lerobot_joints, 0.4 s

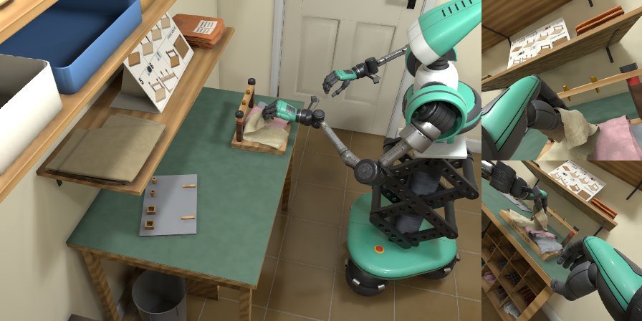R joints -55 72 34 136 -6 -4 69, 433 -226 94, 49 31 -81, 70 42 58, 29, tips 15 25 124, 21 69 125, 4 69 125, -12 69 121, -27 71 110. L joints 44 21 -51 93 -47 -50 96, 679 46 131, 82 -16 -55, -57 -23 -79, 0, tips 13 -37 125, 17 -50 125, 4 -49 127, -12 -47 121, -27 -49 109. Torso joints 196. Base. Camera 388 1593 1286, 19 -71 -67, -97 -26 0
{"right_j1.pos": -54.6, "right_j2.pos": 71.9, "right_j3.pos": 34.1, "right_j4.pos": 135.8, "right_j5.pos": -6.4, "right_j6.pos": -4.0, "right_j7.pos": 68.6, "right_grip.pos": 31, "right_thumb_x.pos": 14.9, "right_thumb_y.pos": 24.6, "right_thumb_z.pos": 124.3, "right_index_x.pos": 20.6, "right_index_y.pos": 69.0, "right_index_z.pos": 125.0, "right_middle_x.pos": 4.1, "right_middle_y.pos": 69.1, "right_middle_z.pos": 125.1, "right_ring_x.pos": -12.4, "right_ring_y.pos": 69.0, "right_ring_z.pos": 121.5, "right_little_x.pos": -27.2, "right_little_y.pos": 70.9, "right_little_z.pos": 109.5, "left_j1.pos": 43.6, "left_j2.pos": 20.8, "left_j3.pos": -51.1, "left_j4.pos": 93.3, "left_j5.pos": -46.8, "left_j6.pos": -49.9, "left_j7.pos": 96.4, "left_grip.pos": 0, "left_thumb_x.pos": 12.7, "left_thumb_y.pos": -37.3, "left_thumb_z.pos": 125.5, "left_index_x.pos": 17.2, "left_index_y.pos": -49.9, "left_index_z.pos": 125.2, "left_middle_x.pos": 3.6, "left_middle_y.pos": -48.5, "left_middle_z.pos": 126.6, "left_ring_x.pos": -12.0, "left_ring_y.pos": -47.2, "left_ring_z.pos": 121.4, "left_little_x.pos": -27.2, "left_little_y.pos": -48.6, "left_little_z.pos": 109.1, "t1.pos": 196.3, "forward.pos": 0.0, "left.pos": 0.0, "turn_left.pos": 0.0}

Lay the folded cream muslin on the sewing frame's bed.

{"right_j1.pos": -54.6, "right_j2.pos": 71.8, "right_j3.pos": 34.0, "right_j4.pos": 135.8, "right_j5.pos": -6.4, "right_j6.pos": -4.0, "right_j7.pos": 68.6, "right_grip.pos": 31, "right_thumb_x.pos": 15.3, "right_thumb_y.pos": 24.0, "right_thumb_z.pos": 124.6, "right_index_x.pos": 20.6, "right_index_y.pos": 69.1, "right_index_z.pos": 124.9, "right_middle_x.pos": 4.1, "right_middle_y.pos": 69.0, "right_middle_z.pos": 125.2, "right_ring_x.pos": -12.4, "right_ring_y.pos": 69.1, "right_ring_z.pos": 121.4, "right_little_x.pos": -27.1, "right_little_y.pos": 71.0, "right_little_z.pos": 109.5, "left_j1.pos": 39.0, "left_j2.pos": 21.4, "left_j3.pos": -51.0, "left_j4.pos": 94.5, "left_j5.pos": -54.9, "left_j6.pos": -48.7, "left_j7.pos": 105.4, "left_grip.pos": 0, "left_thumb_x.pos": 17.3, "left_thumb_y.pos": -62.4, "left_thumb_z.pos": 115.8, "left_index_x.pos": 19.2, "left_index_y.pos": -36.4, "left_index_z.pos": 120.0, "left_middle_x.pos": 4.4, "left_middle_y.pos": -41.3, "left_middle_z.pos": 122.8, "left_ring_x.pos": -12.0, "left_ring_y.pos": -47.1, "left_ring_z.pos": 121.4, "left_little_x.pos": -27.1, "left_little_y.pos": -49.3, "left_little_z.pos": 109.1, "t1.pos": 196.3, "forward.pos": 0.1, "left.pos": 0.1, "turn_left.pos": 0.0}
